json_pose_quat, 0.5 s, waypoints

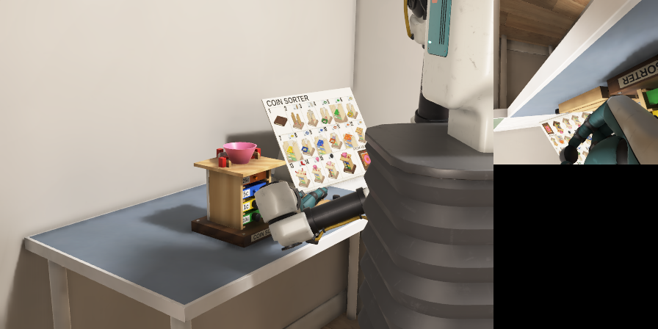R 160 -502 99, -71 -67 21, 32 -58 -75, 8, tips 15 30 125, 15 61 126, 7 44 66, -10 41 59, -22 41 54. Base. Camera 349 850 516, -1 -97 -24, -100 2 -1
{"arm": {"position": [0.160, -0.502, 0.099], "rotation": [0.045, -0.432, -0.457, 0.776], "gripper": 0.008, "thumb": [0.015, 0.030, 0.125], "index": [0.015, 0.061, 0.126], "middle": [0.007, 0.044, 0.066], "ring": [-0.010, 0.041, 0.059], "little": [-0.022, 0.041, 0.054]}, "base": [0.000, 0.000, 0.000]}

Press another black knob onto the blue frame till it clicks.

{"arm": {"position": [0.179, -0.492, 0.116], "rotation": [0.116, -0.155, -0.481, 0.855], "gripper": 0.000, "thumb": [0.016, 0.038, 0.123], "index": [0.016, 0.052, 0.124], "middle": [0.006, 0.044, 0.066], "ring": [-0.010, 0.041, 0.060], "little": [-0.021, 0.041, 0.054]}}
